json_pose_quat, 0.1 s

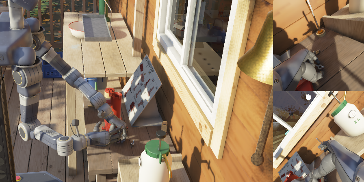R 437 -322 202, 51 86 -4, 86 -51 1, 88, tips 15 -5 124, 21 98 125, 4 98 125, -12 99 121, -27 99 105. L 501 -183 18, -4 -20 -98, -98 20 0, 16, tips 15 -25 124, 15 -69 125, 6 -44 74, -10 -40 66, -22 -39 59. Base. Camera 243 -1718 1132, 19 86 -47, 98 -18 6
{"right": {"position": [0.437, -0.322, 0.202], "rotation": [0.341, -0.625, -0.359, -0.604], "gripper": 0.088, "thumb": [0.015, -0.005, 0.124], "index": [0.021, 0.098, 0.125], "middle": [0.004, 0.098, 0.125], "ring": [-0.012, 0.099, 0.121], "little": [-0.027, 0.099, 0.105]}, "left": {"position": [0.501, -0.183, 0.018], "rotation": [0.079, 0.629, -0.770, 0.067], "gripper": 0.016, "thumb": [0.015, -0.025, 0.124], "index": [0.015, -0.069, 0.125], "middle": [0.006, -0.044, 0.074], "ring": [-0.010, -0.040, 0.066], "little": [-0.022, -0.039, 0.059]}, "base": [0.000, 0.000, 0.000]}

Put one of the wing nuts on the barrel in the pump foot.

{"right": {"rotation": [0.340, -0.625, -0.360, -0.603], "thumb": [0.015, -0.005, 0.125], "index": [0.021, 0.099, 0.125], "middle": [0.004, 0.099, 0.125]}, "left": {"gripper": 0.013, "thumb": [0.016, -0.030, 0.124], "index": [0.015, -0.065, 0.125], "ring": [-0.010, -0.040, 0.067], "little": [-0.021, -0.039, 0.059]}}
